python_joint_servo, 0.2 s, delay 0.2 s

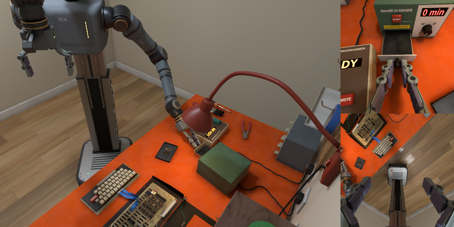R joints 106 -22 11 7 -116 25, 607 22 1327, 0 0 -100, 0 -100 0, 106. L joints -20 40 80 -17 -27 -104, 435 573 797, 62 48 -62, 61 -79 0, 16. Torso joints 814. Camera 1295 289 1704, -77 12 -62, 13 99 4
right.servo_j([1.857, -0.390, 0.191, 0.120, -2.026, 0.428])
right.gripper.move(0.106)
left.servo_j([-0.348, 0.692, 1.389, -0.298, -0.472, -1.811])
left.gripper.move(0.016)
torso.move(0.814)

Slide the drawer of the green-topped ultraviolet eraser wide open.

right.servo_j([1.852, -0.390, 0.201, 0.118, -2.030, 0.428])
left.servo_j([-0.434, 0.700, 1.472, -0.364, -0.505, -1.716])
left.gripper.move(0.040)
